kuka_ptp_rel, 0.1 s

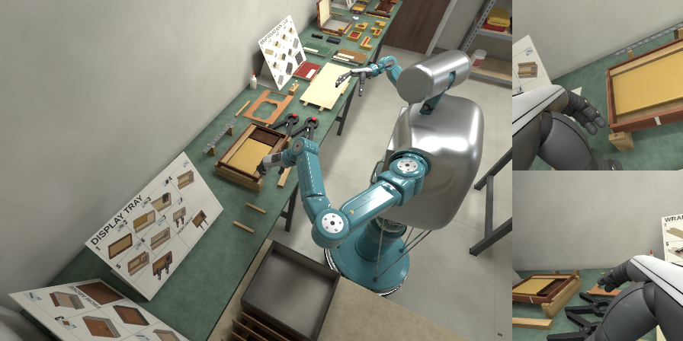R joints -2 46 41 124 103 -71 25, 409 -314 210, 7 83 -55, 99 2 16, 96, tips 15 -12 123, 21 106 124, 4 106 125. L joints 85 66 -70 126 53 -82 85, 519 279 144, 7 -18 -98, -92 -39 0, 46, tips 15 -16 125, 24 -77 126, 7 -78 125. Torso joints 230. Base. Camera 226 948 1011, 31 -57 -76, -87 -49 1

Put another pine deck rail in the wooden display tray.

L: PTP_REL {A1 -0.12, A2 -0.17, A3 -0.06, A4 0.10, A5 -0.04, A6 0.33, A7 -0.38}
